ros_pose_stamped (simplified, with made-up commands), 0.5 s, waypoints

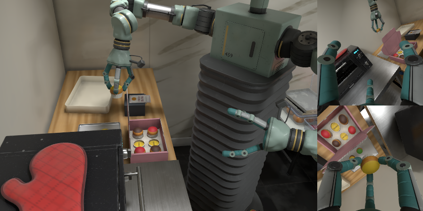R 521 -256 351, 26 6 -96, 94 -23 24, 45, tips 0 -31 146, 27 15 146, -26 14 147. L 453 200 388, 33 -94 -7, -94 -33 -4, 142, tips 0 82 147, 71 -41 147, -71 -41 147. Base. Camera 1061 483 870, -60 -58 -55, -70 71 3
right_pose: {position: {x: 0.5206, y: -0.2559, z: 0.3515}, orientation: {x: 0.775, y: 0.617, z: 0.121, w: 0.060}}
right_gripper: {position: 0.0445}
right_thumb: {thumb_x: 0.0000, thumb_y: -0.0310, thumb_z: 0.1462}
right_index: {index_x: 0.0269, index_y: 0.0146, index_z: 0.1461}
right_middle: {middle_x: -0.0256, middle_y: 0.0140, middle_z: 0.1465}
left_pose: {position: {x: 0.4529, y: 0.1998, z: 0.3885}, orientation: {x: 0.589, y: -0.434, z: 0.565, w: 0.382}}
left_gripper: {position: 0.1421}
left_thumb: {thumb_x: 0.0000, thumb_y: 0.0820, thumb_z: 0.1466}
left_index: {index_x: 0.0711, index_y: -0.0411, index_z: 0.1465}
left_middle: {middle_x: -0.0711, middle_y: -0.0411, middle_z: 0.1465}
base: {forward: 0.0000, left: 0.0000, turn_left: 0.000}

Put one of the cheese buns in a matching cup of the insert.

right_pose: {position: {x: 0.4424, y: -0.2108, z: 0.3029}, orientation: {x: 0.828, y: 0.546, z: 0.103, w: 0.078}}
right_gripper: {position: 0.0299}
right_thumb: {thumb_x: 0.0000, thumb_y: -0.0286, thumb_z: 0.1455}
right_index: {index_x: 0.0235, index_y: 0.0134, index_z: 0.1447}
right_middle: {middle_x: -0.0221, middle_y: 0.0126, middle_z: 0.1453}
left_pose: {position: {x: 0.4529, y: 0.2005, z: 0.3883}, orientation: {x: 0.589, y: -0.434, z: 0.565, w: 0.381}}
base: {forward: -0.0001, left: 0.0001, turn_left: 0.000}
